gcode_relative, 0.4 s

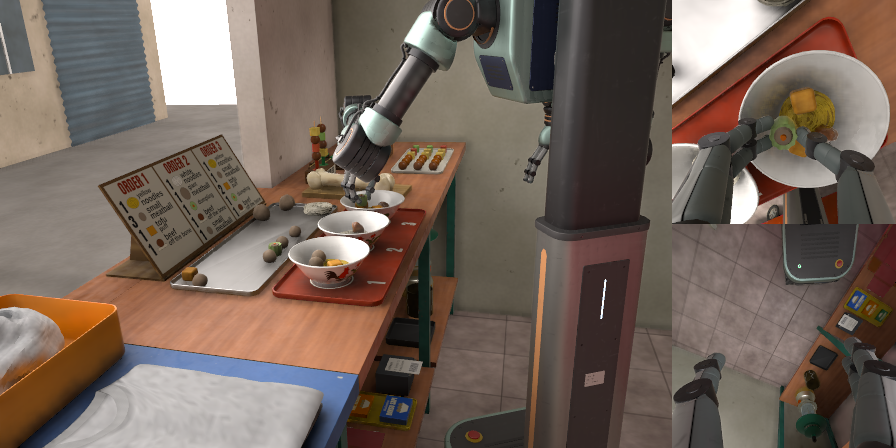R 389 -223 917, 0 0 -100, 0 100 0, 126, tips 0 -75 146, 12 74 147, -12 74 147. L 364 360 927, 0 0 -100, 41 -91 0, 22, tips 0 21 145, 12 -19 147, -12 -18 146. Base. Camera -1089 731 1380, 92 -19 -33, -22 -97 -5

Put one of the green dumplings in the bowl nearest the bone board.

T2 G91 G1 X-0.7 Y-3.3 Z-22.0 A0.0 B0.0 C0.0 S24.5
T2 M100 (thumb) 0.0 4.3 0.4
T2 M100 (index) 0.0 -3.7 0.6
T2 M100 (middle) 0.0 -3.4 0.3
